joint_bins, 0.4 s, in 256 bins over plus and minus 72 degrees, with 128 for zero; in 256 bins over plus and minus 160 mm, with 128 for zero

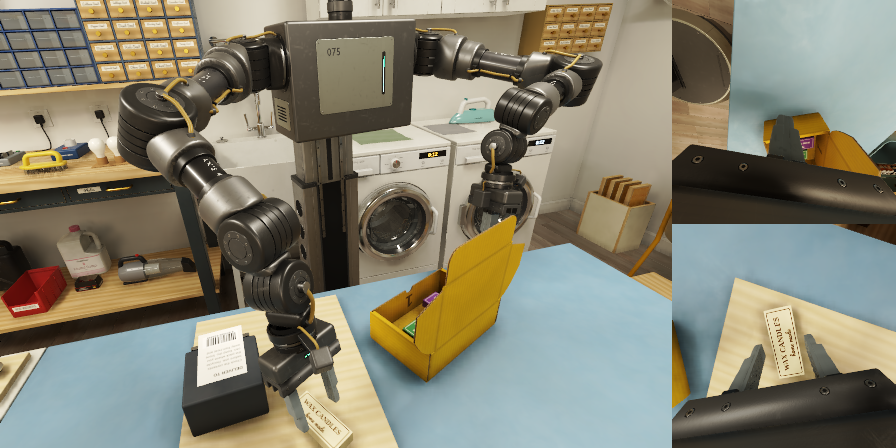R joints 81 38 -113 72 -45 -2 -74, 630 -356 818, 25 9 -96, 34 -94 0, 54. L joints 80 30 -97 112 -70 -18 70, 478 141 893, 13 -19 -97, 98 -13 15, 0. Torso joints 788. Base. Camera 963 -462 1304, -81 37 -45, 44 90 -5

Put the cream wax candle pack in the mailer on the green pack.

124 126 128 123 132 129 126 125 128 128 128 128 128 128 128 0 128 128 128 128
